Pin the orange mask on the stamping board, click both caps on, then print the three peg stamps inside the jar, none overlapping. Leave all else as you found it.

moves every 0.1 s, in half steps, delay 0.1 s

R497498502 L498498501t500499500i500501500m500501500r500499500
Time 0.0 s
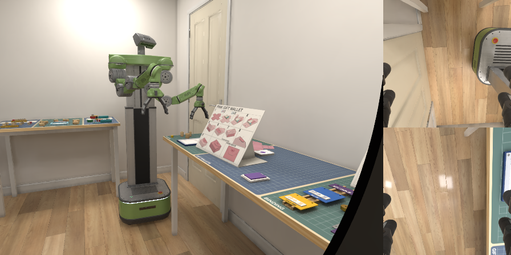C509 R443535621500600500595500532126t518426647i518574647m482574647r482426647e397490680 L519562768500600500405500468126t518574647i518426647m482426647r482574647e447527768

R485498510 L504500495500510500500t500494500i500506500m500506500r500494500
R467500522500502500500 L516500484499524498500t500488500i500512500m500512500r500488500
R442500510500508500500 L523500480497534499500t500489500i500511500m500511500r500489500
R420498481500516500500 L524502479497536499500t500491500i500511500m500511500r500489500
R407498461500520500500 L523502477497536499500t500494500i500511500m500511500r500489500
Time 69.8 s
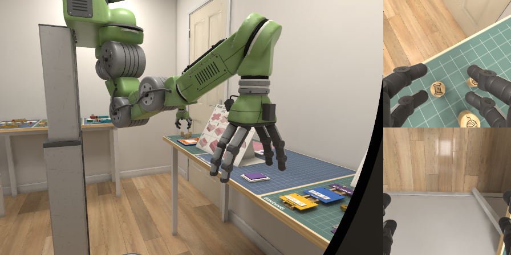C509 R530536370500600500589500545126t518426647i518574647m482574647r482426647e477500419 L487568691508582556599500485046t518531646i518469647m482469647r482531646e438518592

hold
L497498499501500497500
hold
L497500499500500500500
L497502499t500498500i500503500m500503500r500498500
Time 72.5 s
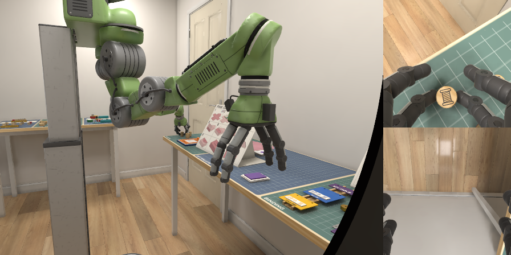C509 R530536370500600500589500545126t518426647i518574647m482574647r482426647e477500419 L484580692511582556598500481037t518526646i518473647m482482649r482517648e436522593

hold
L500474500
L501448493
L505438468500502500500
L509446438
L514466414500502500500
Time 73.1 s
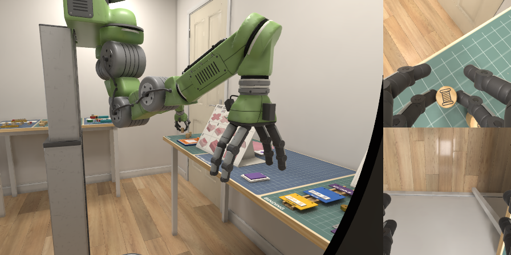C509 R530536370500600500589500545126t518426647i518574647m482574647r482426647e477500419 L485571688511582556598500480037t518526646i518473647m482482649r482517648e435522590

L520488400
L520498397500502500500
L520500397
L520502397
L520502397498502501500
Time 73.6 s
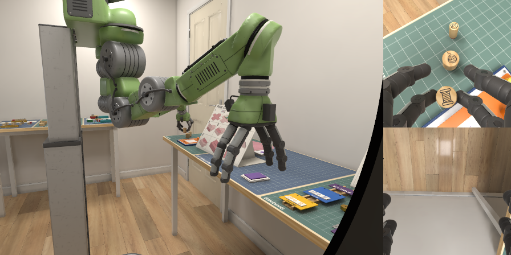C509 R530536370500600500589500545126t518426647i518574647m482574647r482426647e477500419 L491568661512582556598500479037t518526646i518473647m482482649r482517648e431528572

L520500397
L519500395500502500500
L519500398500502500500
L520500397498502501500
L523500398
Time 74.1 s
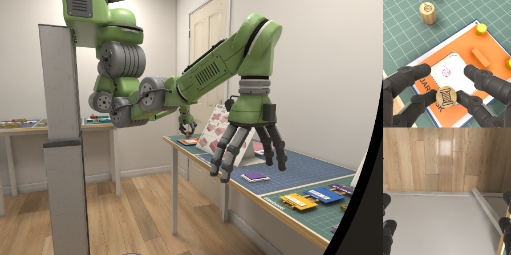C509 R530536369500600500589500545126t518426647i518574647m482574647r482426647e477500419 L497567632513582556597500477037t518526646i518473647m482482649r482517648e425532558

L524500400499504498500
L527502400499512498500
L532502402498518501500
L538500403498524501500
L540498404498528501500
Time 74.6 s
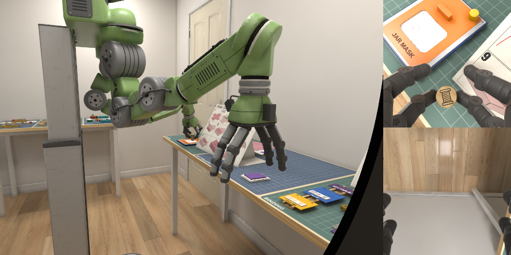C509 R530536369500600500589500545126t518426647i518574647m482574647r482426647e478500419 L505568605519582554594500467037t518526646i518473647m482482649r482517648e421533549

L541500406500528500500
L542500408499528498500
L542500408497528499500
L542500408497528499500
L542500408499528498500
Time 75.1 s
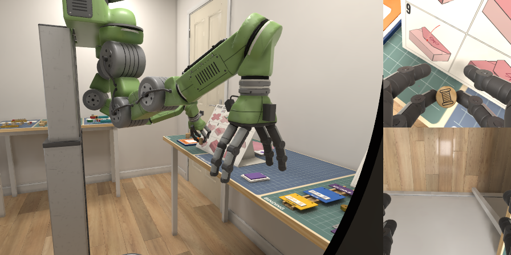C509 R530536369500600500589500545126t518426647i518574647m482574647r482426647e478500419 L517568579532582548583500444037t518526646i518473647m482482649r482517648e422533545

L542498408499528498500
L542498408498530501500
L543500409498530501500
L543498409499528498500
L542498408499528498500
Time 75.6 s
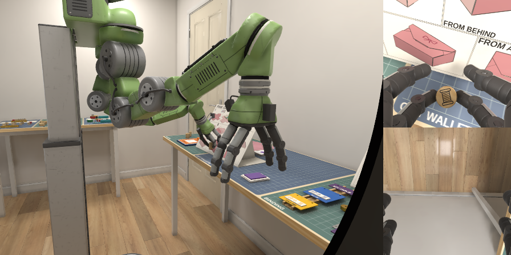C509 R530536369500600500589500545126t518426647i518574647m482574647r482426647e477500419 L530568553543582538565501424037t518526646i518473647m482482649r482517648e427532540

L542498408499528498500
L541498409497528499500
L542498408497528499500
L543498409499530498500
L546498410499530498500
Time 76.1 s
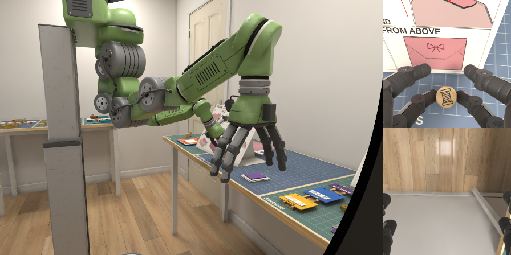C509 R530536369500600500589500545126t518426647i518574647m482574647r482426647e477500419 L543568527551582525543501410037t518526646i518473647m482482649r482517648e436530534

L547498412497528499500
L551496414497528499500
L553496415499528498500
L555498421499528498500
L554498429499526498500
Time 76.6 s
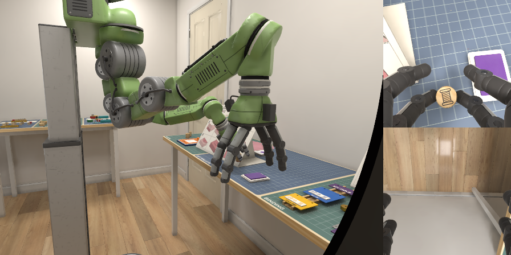C509 R530536369500600500589500545126t518426647i518574647m482574647r482426647e477500419 L557568502556582511518501402037t518526646i518473647m482482649r482517648e449525525

L548496439499522498500
L540496448497520499500
L530496460497516499500
L523496471499512498500
L511498487
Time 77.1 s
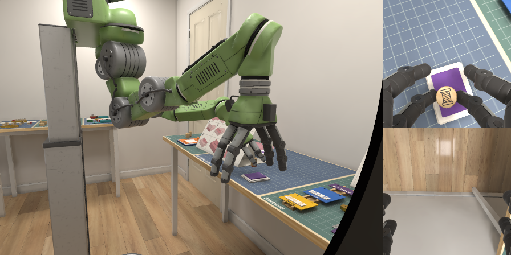C509 R530536369500600500589500545126t518426647i518574647m482574647r482426647e477500420 L569568486557582500500500400037t518526646i518473647m482482649r482517648e461517518

hold
hold
hold
hold
hold
L498518501
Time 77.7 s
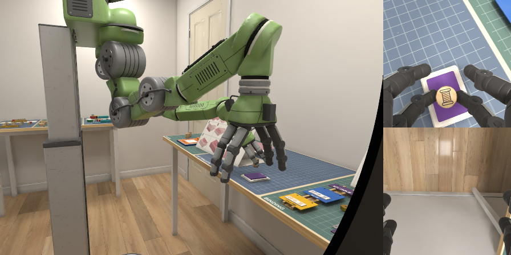C509 R530536370500600500589500545126t518426647i518574647m482574647r482426647e477500420 L570568485557582499498500400037t518526646i518473647m482482649r482517648e463516517

L501536502
L499536503
L498526501
L497518502
L497510502
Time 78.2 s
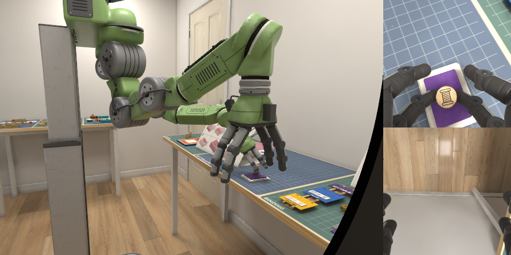C509 R530536369500600500589500545126t518426647i518574647m482574647r482426647e477500420 L570575485557582499498500400037t518526646i518473647m482482649r482517648e463518517

L497508502
L497506499
L496506500
hold
hold
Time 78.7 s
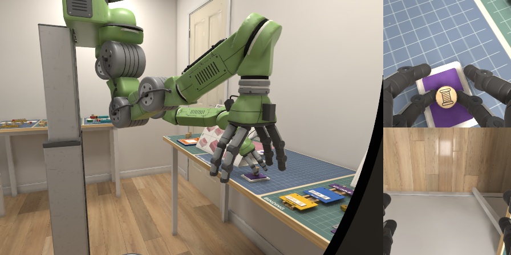C509 R530536370500600500589500545126t518426647i518574647m482574647r482426647e477500420 L570577485558582499498500400037t518526646i518473647m482482649r482517648e464518517

L497496502
L497486502
L496466505
L489448513
L469456538500490500500
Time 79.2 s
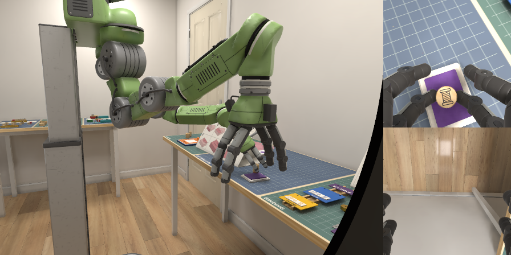C509 R530536369500600500589500545126t518426647i518574647m482574647r482426647e477500419 L570572486557582499498500400037t518526646i518473647m482482649r482517648e463518517

L448474563500478500500
L437490576500472500500
L436496582500470500500
L438500583500470500500
L442500585501472502500
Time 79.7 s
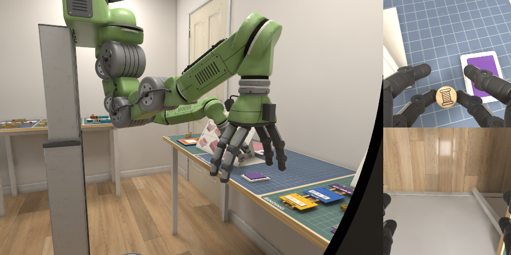C509 R530536370500600500589500545126t518426647i518574647m482574647r482426647e477500419 L556567504557582510519499402037t518526646i518473647m482482649r482517648e450525525

L444500589501472502500
L448500591501470502500
L450502592501470502500
L451500594503472501500
L454500594502472499500
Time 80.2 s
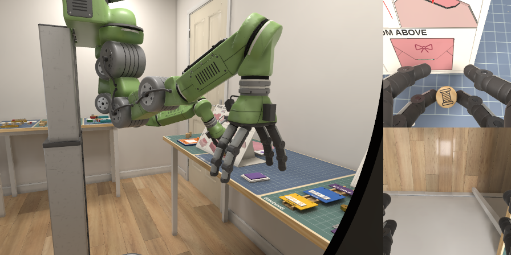C509 R530536369500600500589500545126t518426647i518574647m482574647r482426647e477500419 L542568529552582524544499410037t518526646i518473647m482482649r482517648e437531533

L454500594500472500500
L454500594501470502500
L454500594503470501500
L454502594501472502500
L454500594501472502500
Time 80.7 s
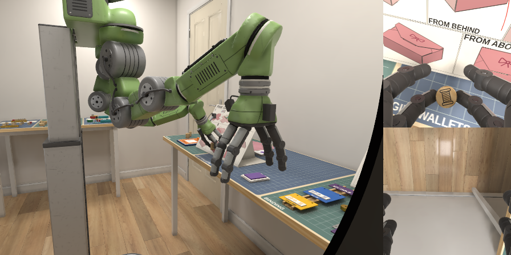C509 R530536369500600500589500545126t518426647i518574647m482574647r482426647e477500419 L529568554544582537565499424037t518526646i518473647m482482649r482517648e428534540

L454500594502472499500
L453500593502472499500
L453500593501472502500
L454500594501470502500
L456498593500472500500
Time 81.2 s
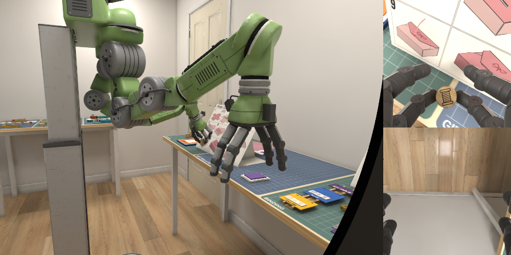C509 R530536369500600500589500545126t518426647i518574647m482574647r482426647e477500419 L517568580532582547583500444037t518526646i518473647m482482649r482517648e422535544

L453500593500472500500
L453500593503472501500
L456500593503472501500
L461498595500474500500
L468498598500476500500
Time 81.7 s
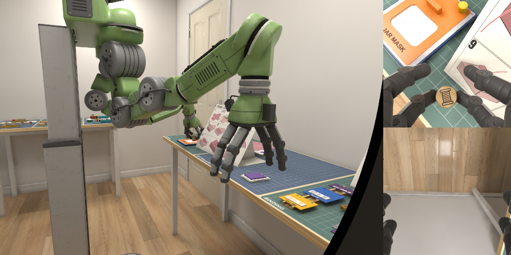C509 R530536369500600500589500545126t518426647i518574647m482574647r482426647e477500419 L505568606519582554594500467037t518526646i518473647m482482649r482517648e421535548

L477498595503486501500
L486500590
L495498581
L497498568500500500500
L498498554
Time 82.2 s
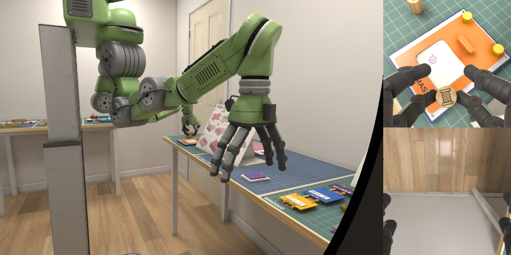C509 R530536370500600500589500545126t518426647i518574647m482574647r482426647e477500419 L501568630514582555597500475037t518526646i518473647m482482649r482517648e427534556

L499500539
L498498522
hold
hold
hold
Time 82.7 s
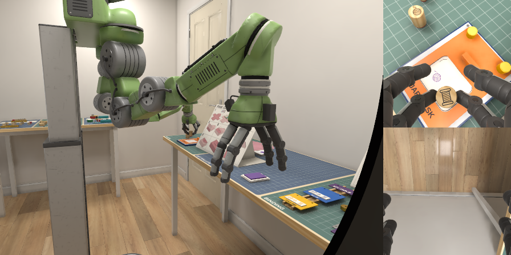C509 R530536370500600500589500545126t518426647i518574647m482574647r482426647e477500419 L501568637514582555597500475037t518526646i518473647m482482649r482517648e430533560

L497520499
L498540501
L498540501
L497530499
L497518499
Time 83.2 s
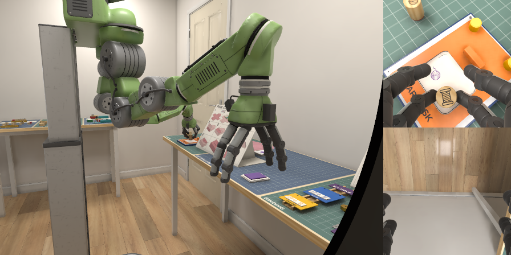C509 R530536370500600500589500545126t518426647i518574647m482574647r482426647e478500419 L501575637514582555597500475037t518526646i518473647m482482649r482517648e429535560

L498510501
hold
hold
hold
L497510499
L497516499
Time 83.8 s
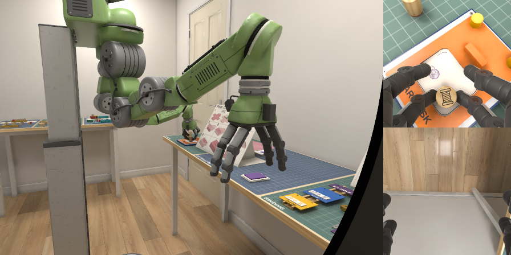C509 R530536369500600500589500545126t518426647i518574647m482574647r482426647e478500419 L501577637514582555597500475037t518526646i518473647m482482649r482517648e429536560

L497484502
L496450505
L494442517
L487458535500498500500
L478478563
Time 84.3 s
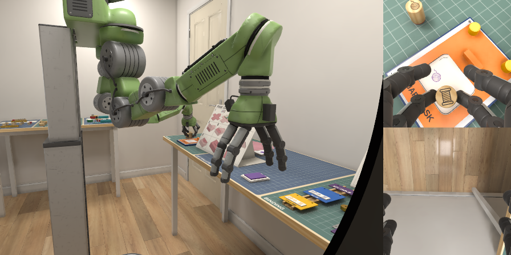C509 R530536369500600500589500545126t518426647i518574647m482574647r482426647e478500419 L500571638514582555597500475037t518526646i518473647m482482649r482517648e429534561

L469494588500498500500
L463500601500496500500
L464498603
L464498603502498499500
L464498603502496499500
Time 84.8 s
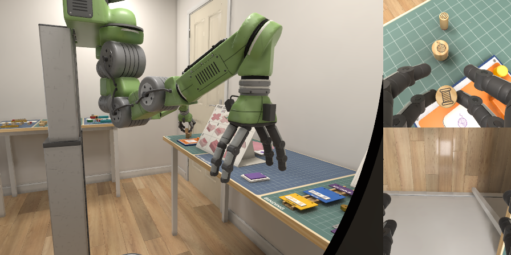C509 R530536370500600500589500545126t518426647i518574647m482574647r482426647e478500419 L493568661512582555597500478037t518526646i518473647m482482649r482517648e432530572

L463498601
L463502598502498499500
L470518586502498499500
L478536567
L485548538
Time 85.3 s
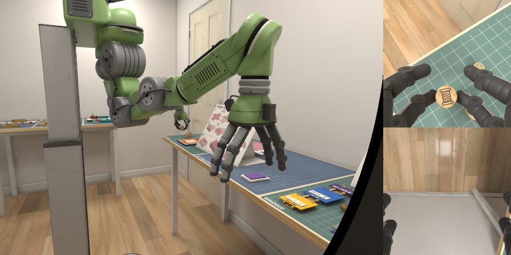C509 R530536370500600500589500545126t518426647i518574647m482574647r482426647e477500419 L484570688511582556598500480037t518526646i518473647m482482649r482517648e434524589

L493548516
L498542501
L499528498
L498514497
hold
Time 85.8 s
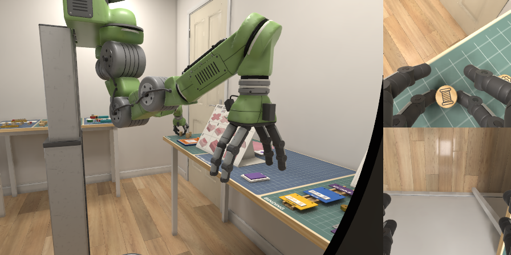C509 R530536370500600500589500545126t518426647i518574647m482574647r482426647e477500419 L482581693511582556598500480037t518526646i518473647m482482649r482517648e434526592

hold
hold
Lm500492500r500508500
Lm500493499r500506499
Lm500493499r500506499
Lm500492499r500508499
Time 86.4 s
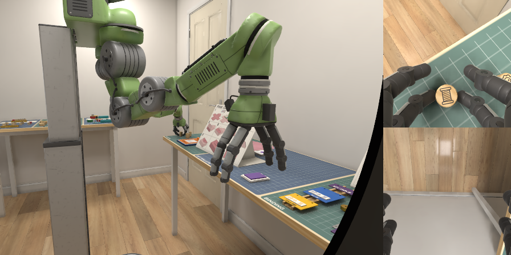C509 R530536370500600500589500545126t518426647i518574647m482574647r482426647e477500419 L482582693511582556598500480037t518526646i518473647m482478648r482521648e434526592

L498498501r500508500
Lm500496499r500505500
Lm500499499
hold
hold
L500472500t500505500i500496500m500498500r500502500
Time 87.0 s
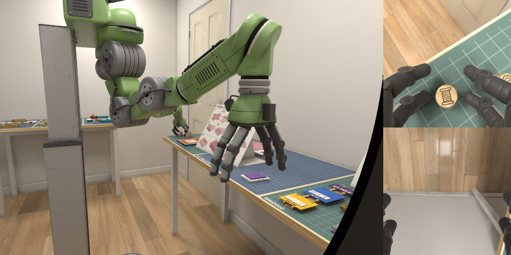C509 R530536370500600500589500545126t518426647i518574647m482574647r482426647e477500419 L482582693511582556598500480037t518526646i518473647m482471647r482529647e434526592

L504444500
L525434504500502500500
L549442505498506501500t500501500
L563464506500508500500
L563488506500510500500
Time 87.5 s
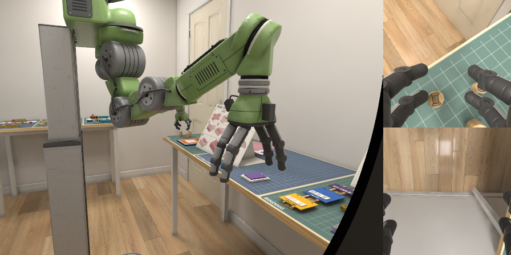C509 R530536370500600500589500545126t518426647i518574647m482574647r482426647e477500419 L488569694512582556598500478046t518531647i518469647m482469647r482531647e438520594

L553498505499508498500
L539496504499506498500
L519498501
hold
L497498499
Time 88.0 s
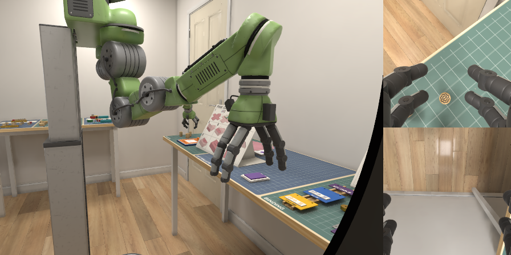C509 R530536370500600500589500545126t518426647i518574647m482574647r482426647e477500419 L501568695516582555596500472046t518531647i518469647m482469647r482531647e445514599

hold
L497502499t500497500i500503500m500503500r500496500
L494520497t500495500i500505500m500505500r500494500
L493536495t500495500i500505500m500505500
L494544497t500498500i500501500m500501500r500498500
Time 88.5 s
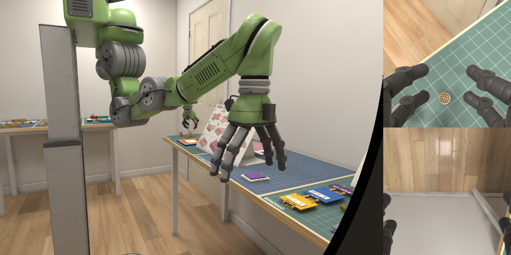C509 R530536370500600500589500545126t518426647i518574647m482574647r482426647e477500419 L501570695516582555596500472041t518529647i518472647m482471647r482528647e445514598

L496542497t500494499i500510498m500509498r500490497
L496534497t500498500i500502500m500502500r500499500
L497522499t500495499i500507498m500507498r500493498
L497510499t500501501i500498501m500498501r500503501
L497504499m500498501
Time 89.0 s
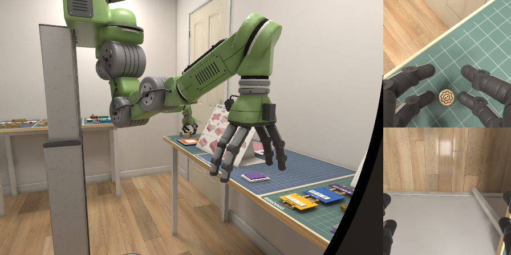C509 R530536370500600500589500545126t518426647i518574647m482574647r482426647e477500419 L500580694516582555596500472028t518523646i518478646m482478646r482521646e445517598

hold
Lt500501500i500498500
Lm500508501r500493501
Lm500506502r500494502
Lm500507501r500493501
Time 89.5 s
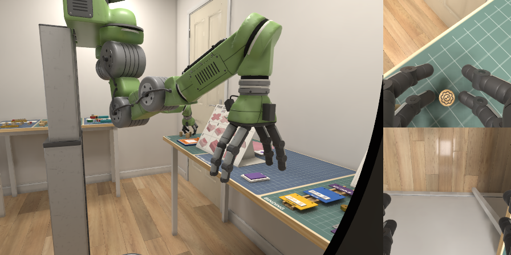C509 R530536370500600500589500545126t518426647i518574647m482574647r482426647e477500419 L500581694516582555596500472032t518524647i518476647m482479647r482521647e445517598

Lm500509499r500491499
Lm500508498r500492498
Lm500509498r500492498
Lm500511497r500489497
hold
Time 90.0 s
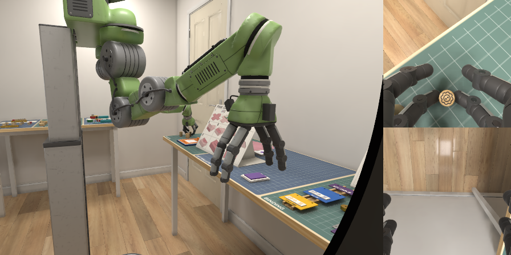C509 R530536370500600500589500545126t518426647i518574647m482574647r482426647e477500419 L500581694516582555596500472032t518524647i518476647m482485648r482515648e445517598

hold
hold
L499472498
L498446492
L497440465
L495448434
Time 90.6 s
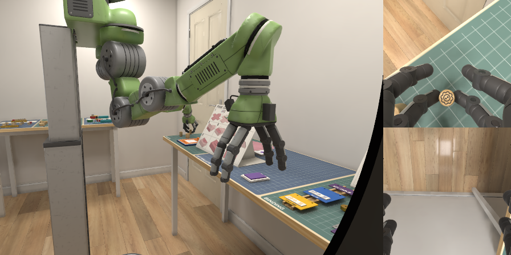C509 R530536370500600500589500545126t518426647i518574647m482574647r482426647e477500419 L500575694516582555596500472032t518524647i518476647m482485648r482515648e444517597

L496468411500498500500
L496488399
L496500395
L495502393500498500500
L496502395
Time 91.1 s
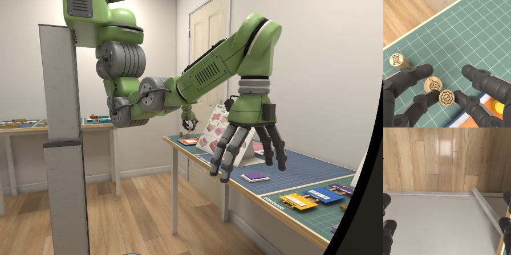C509 R530536369500600500589500545126t518426647i518574647m482574647r482426647e477500419 L499567670516582555596499473032t518524647i518476647m482485648r482515648e437527579

L496502395498498501500
L496502395
L495502393498498501500
L496502395
L496502395
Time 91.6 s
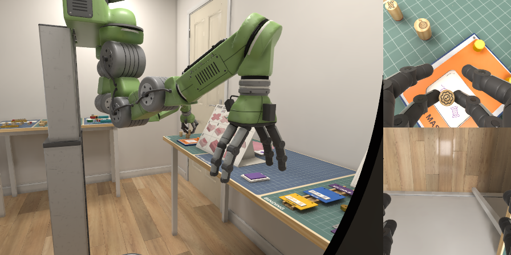C509 R530536369500600500589500545126t518426647i518574647m482574647r482426647e477500419 L499567641515582556597499474032t518524647i518476647m482485648r482514648e429534562

L503502395
L511502397498504501500
L522502400498514501500
L532502402500522500500
L538502403500526500500
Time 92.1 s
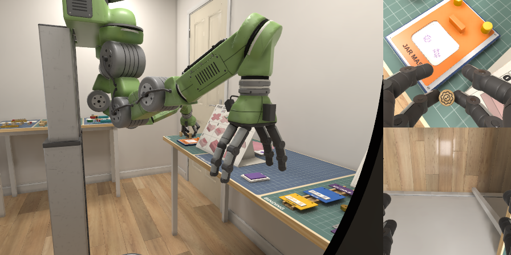C509 R530536369500600500589500545126t518426647i518574647m482574647r482426647e478500419 L501567613518582555595500470032t518524647i518476647m482485648r482514648e421536550

L540502404498528501500
L543502405498528501500
L544502407498528501500
L542502408500528500500
L542500408499528498500
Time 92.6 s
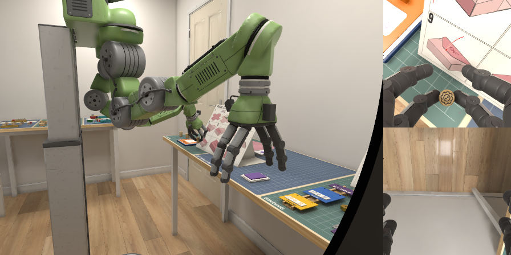C509 R530536369500600500589500545126t518426647i518574647m482574647r482426647e478500419 L513568586530582549585501447032t518524647i518476647m482485648r482514648e421537546

L544498407497528499500
L542498408497528499500
L542500408499526498500
L542500408500526500500
L543498409498528501500
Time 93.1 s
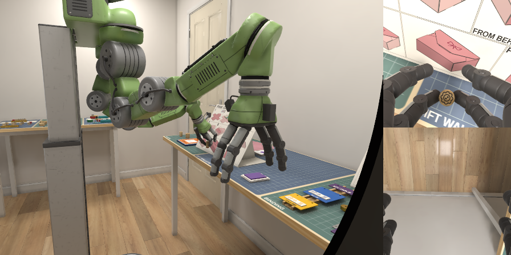C509 R530536369500600500589500545126t518426647i518574647m482574647r482426647e477500419 L526568560541582540569501428032t518524647i518476647m482485648r482514648e426536541

L543498409497528499500
L542500408499528498500
L542498408499528498500
L542498408497528499500
L543498409497528499500
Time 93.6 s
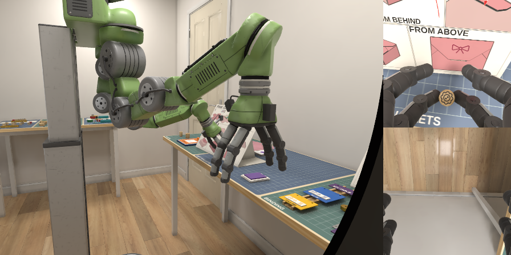C509 R530536369500600500589500545126t518426647i518574647m482574647r482426647e477500419 L539568534550582529549501413032t518524647i518476647m482485648r482514648e435534535

L544498411499528498500
L547498412499528498500
L552498413499528498500
L556498416497528499500
L556498423497526499500
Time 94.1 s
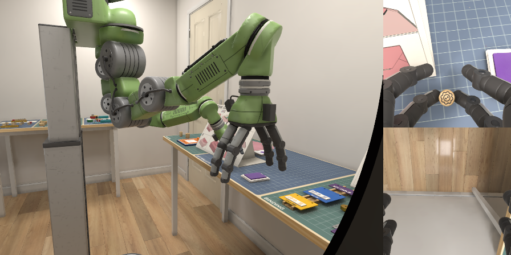C509 R530536369500600500589500545126t518426647i518574647m482574647r482426647e477500419 L552568509556582515525501403032t518524647i518476647m482485648r482514648e446530527

Re502502499 L554498429499524498500e552454471
L548496439499522498500
L540496448499520498500
L530498460497516499500
L523496471497510499500
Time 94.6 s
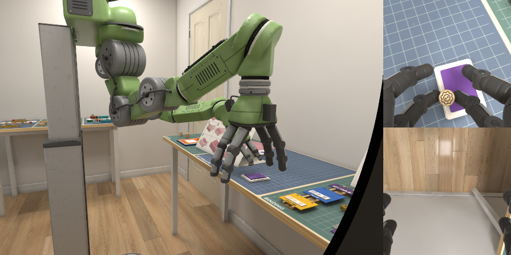C509 R530536369500600500589500545126t518426647i518574647m482574647r482426647e477500419 L567568490557582503503501400032t518524647i518476647m482485648r482514648e460519519

L511498487499506498500
L502498499
hold
hold
hold
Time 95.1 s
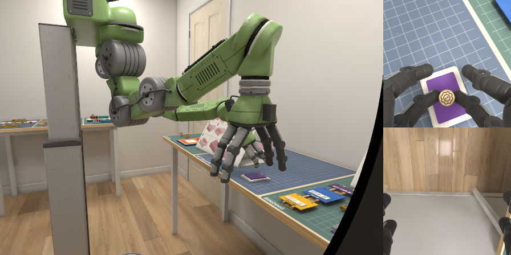C509 R530536369500600500589500545126t518426647i518574647m482574647r482426647e477500420 L570568485557582499498500400032t518524647i518476647m482485648r482514648e463517517

L498498501
L498508501
L496528500
L494536501
L494532501
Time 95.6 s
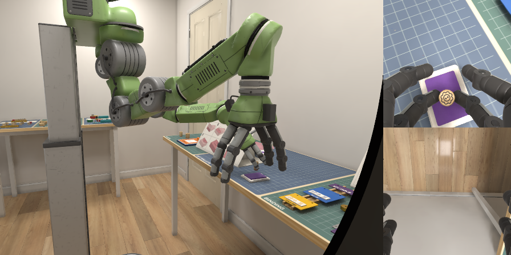C509 R530536369500600500589500545126t518426647i518574647m482574647r482426647e477500419 L570572485557582499498500400032t518524647i518476647m482485648r482514648e463517517

L496522500
L497514502
L498508501
L498508501
L497506502
